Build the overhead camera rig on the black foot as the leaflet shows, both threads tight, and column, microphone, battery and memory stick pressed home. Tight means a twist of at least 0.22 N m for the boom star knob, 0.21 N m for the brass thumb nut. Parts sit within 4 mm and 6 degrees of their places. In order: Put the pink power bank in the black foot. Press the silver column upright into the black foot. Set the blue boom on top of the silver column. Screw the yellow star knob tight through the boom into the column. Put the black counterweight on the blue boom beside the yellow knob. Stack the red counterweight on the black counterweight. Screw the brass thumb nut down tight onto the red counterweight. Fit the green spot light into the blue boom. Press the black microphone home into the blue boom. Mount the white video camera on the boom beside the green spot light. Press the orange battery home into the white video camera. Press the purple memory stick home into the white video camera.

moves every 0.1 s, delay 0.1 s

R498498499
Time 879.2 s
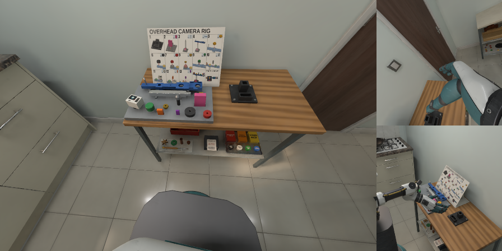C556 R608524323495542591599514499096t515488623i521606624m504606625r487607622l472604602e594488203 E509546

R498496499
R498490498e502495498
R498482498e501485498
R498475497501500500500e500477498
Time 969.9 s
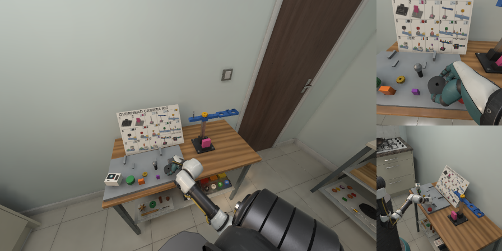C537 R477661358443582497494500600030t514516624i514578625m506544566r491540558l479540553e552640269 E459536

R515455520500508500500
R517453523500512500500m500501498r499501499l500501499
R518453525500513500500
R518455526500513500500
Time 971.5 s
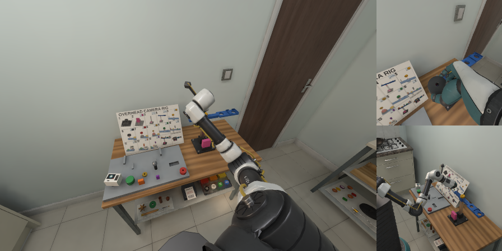C537 R509598411454582534560501580031t514516624i514578625m506545563r490543556l478541551e557609323 E459536

R507496525501508499500
R502505516501505500500
R500510507501503500500
R500509501
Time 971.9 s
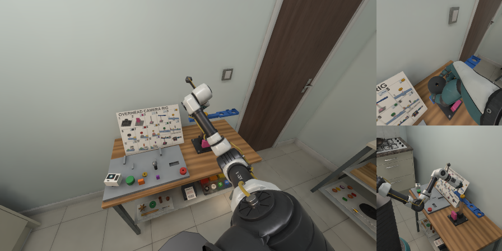C537 R512598421458582538567500574031t514516624i514578625m506545563r490543556l478541551e546607327 E459536

hold
R500499498500501500500
hold
hold
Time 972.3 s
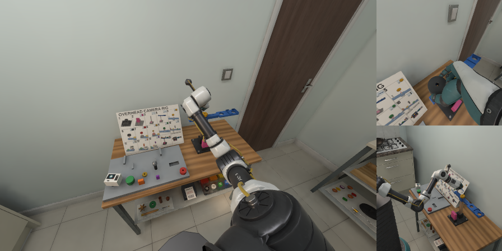C537 R512600421458582539568500573031t514516624i514578625m506545563r490543556l478541551e545609326 E459536

R499498497
R499499496499500500500
R499500495498500501500
R500501497
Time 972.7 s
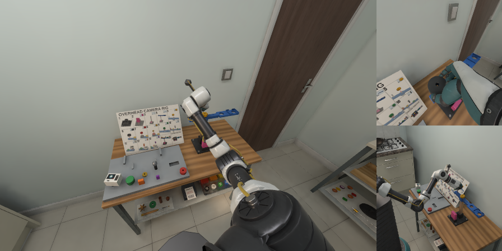C537 R511601421458583538569501573031t514516624i514578625m506545563r490543556l478541551e545609326 E459536

R500502498
R500503498
R500503498
R500502498
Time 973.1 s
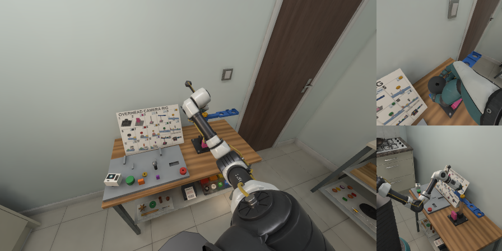C537 R511603421458583537569502573031t514516624i514578625m506545563r490543556l478541551e546610325 E459536

R500502498
R500503498
R500503498
R500503498
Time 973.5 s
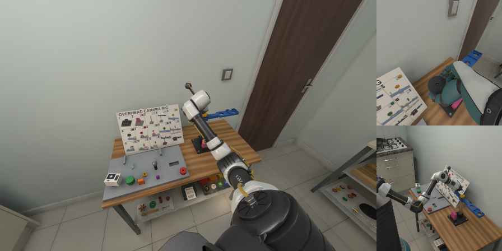C537 R512605421458583537568502573031t514516624i514578625m506545563r490543556l478541551e546611324 E459536

R500502498
R500502498
R500502498
R500503498
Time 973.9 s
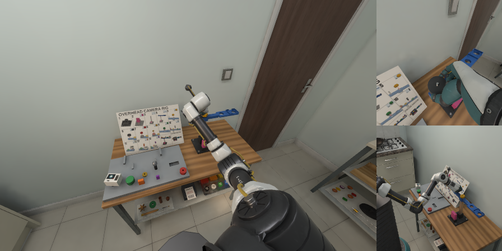C537 R512608420458583537568502573031t514516624i514578625m506545563r490543556l478541551e547611324 E459536

R500503498
R500503499
R500502499
R499502498
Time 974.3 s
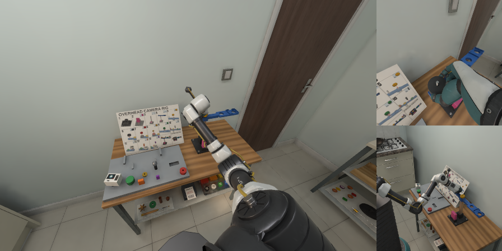C537 R512610421458583537569502573031t514516624i514578625m506545563r490543556l478541551e547612323 E459536

R500502498
R500503498
R500503498
R500503498
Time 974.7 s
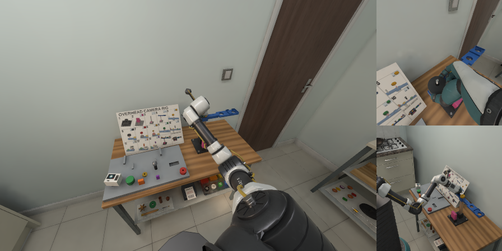C537 R511613421458583537568502573031t514516624i514578625m506545563r490543556l478541551e548613322 E459536

R500502498
R500502498
R500502498
hold
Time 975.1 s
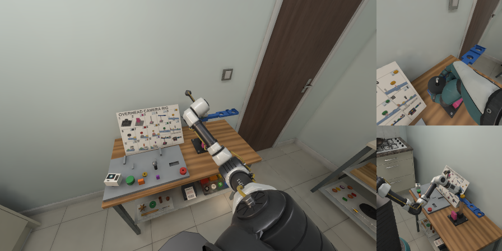C537 R512614421458582538568502573031t514516624i514578625m506545563r490543556l478541551e548614321 E459536

hold
Rt501519497i502481497
Rt499500500i500499500
Rt500498500i500502500
R499499499t500497500i500504500
R499492499t500490499i500510500m500499503r500499502l500499501
R500484498t501489499i501510500m500499506r500500504l500499504
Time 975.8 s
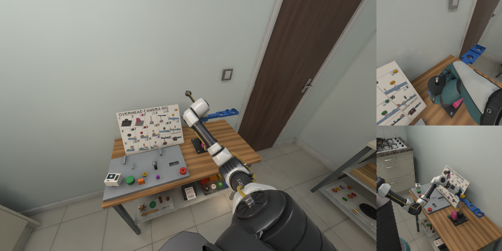C537 R511615421458583538568502573035t514513625i514581625m506545563r490543556l478541551e548614321 E459536

R501478496t501494500i501504500m500500506r500499503l500499503
R501476492501500500500t501500500m500500506r500498506l501499505
R501480480502500500500i500498500m500500505r500498505
R501487466503499500500m500500504r500499505l501499504
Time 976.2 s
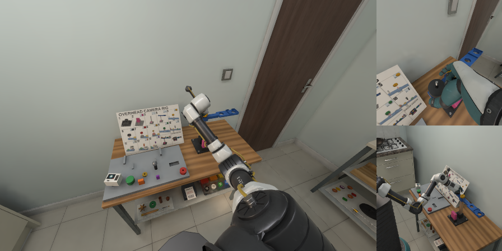C537 R512607420458582538569502573047t515504624i515589625m506544570r490541561l478540555e548612323 E459536

R499499455503498501500r500500502l500500502
R496510450503497501500r500500502
R492519450503495500500m500500501r500500501
R489525452502494500500
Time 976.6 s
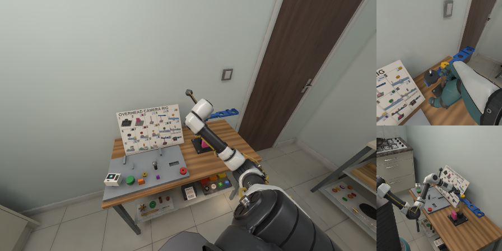C537 R512606406457580541568499574045t515505624i515588625m506544574r490540565l479539559e563613316 E459536

R487529456501494500500
R486533458500494500500
R486535461500494500500
R486536464500494500500
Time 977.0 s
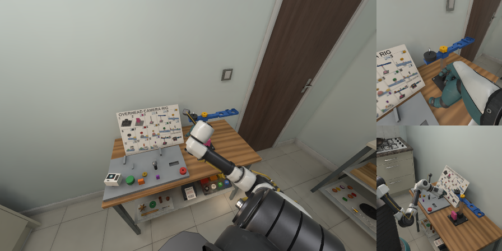C537 R507619384453579539561497579045t515505624i515588625m506544574r490540566l479539559e570621302 E459536

R487539466500494499500
R487541468500494499500
R487543471499495499500
R488543474498495499500
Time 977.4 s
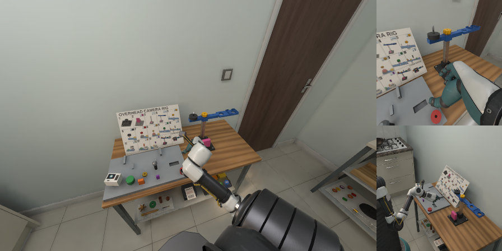C537 R502635370451580535554496584045t515505624i515588625m506544574r490540566l479539559e563634280 E459536

R490540480498495499500
R492538485497495500500
R495531491497496500500
R497525494498497500500
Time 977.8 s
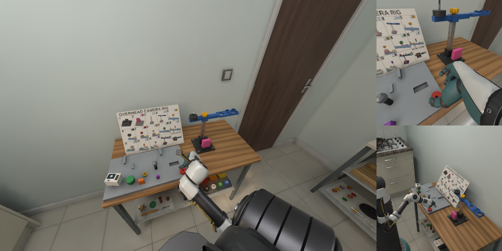C537 R498653361449581529548498588045t515505624i515588625m506544574r490540566l479539559e557638264 E459536

R498519497
R499514499499499500500
R499508500
hold
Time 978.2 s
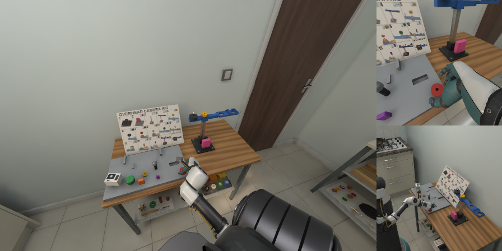C537 R497662360449582526545500589045t515505624i515588625m506544574r490540566l479539559e557638260 E459536

hold
R499498499
R499499499t500506500i500495500
R499505499
R499512500501500499500i500496500
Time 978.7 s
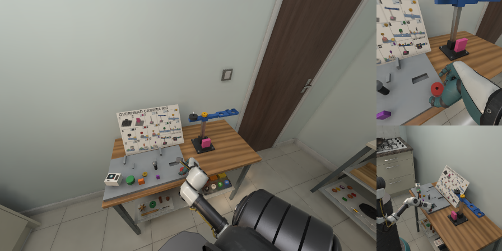C537 R497664360448582526545500589041t515508624i515585625m506544574r490540566l479539559e557638260 E459536

R499513500t500514499i501487499m500500499r500500499l500500499
R499511500t500501500i500499500m499500500r499500500l500499500
R499509500r500500501
R499508499r500500501l501500501
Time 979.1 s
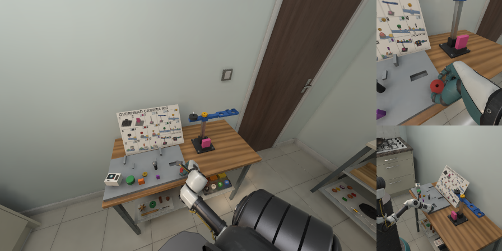C537 R497669360449582526545499589031t515516624i515579625m506544574r490540566l478539559e556639259 E459536

R500505499m501500500
hold
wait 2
Rt500506500i500495500
hold
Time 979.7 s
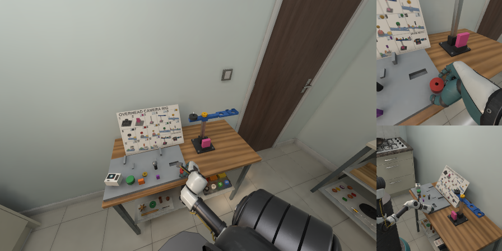C537 R497671360449582526545499589036t515512624i515582625m507544574r490540567l479539560e556639258 E459536

Ri500495500
Rt500504500i500495500
Ri500495500
Rt500503500i500495500
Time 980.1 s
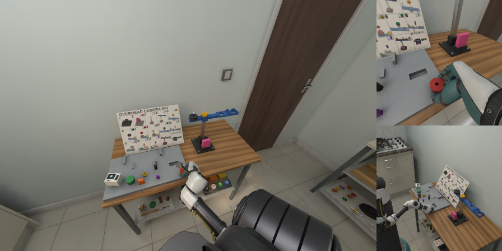C537 R497671360449582526545499589026t516519624i515575626m507544574r490540567l479539560e556639258 E459536

Rt499503500i500500499
Ri500495499r500500499
Rt501514498i502484497m500500498r500500497l500500498
Rt502524494i503474493m500500497
R499496500t503528492i504472491m500500497r500500497l501500497
R499490500t503529491i504472491m500500497r500500497
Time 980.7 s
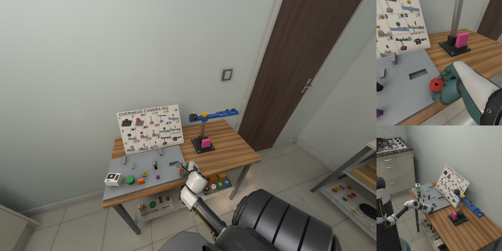C537 R497671360449582526545499589022t515521624i515571625m507544572r490540564l479539558e556639258 E459536

R499484500500500500500m500500497r500500497l501500497
R499480500m500500497r500500497
R499475503m500500497r500500497l500500498
R500468506m500500497r500501497l500500498
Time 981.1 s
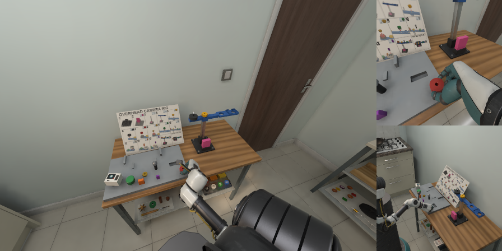C537 R497666360449582526545500589021t515522624i516572625m507544568r490540561l479539555e557639260 E459536

R501461510
R502455515m500500497r500501498l500501498
R503452520
R503452524
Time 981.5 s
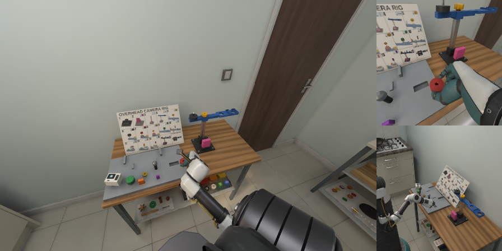C537 R498651364449582526545499589021t515522624i516572625m507544565r490541558l479540553e560637270 E459536

R504453527500501500500m500501499r499501499l500501499
R504455529
R505455531
R506457531r500502499l500501500
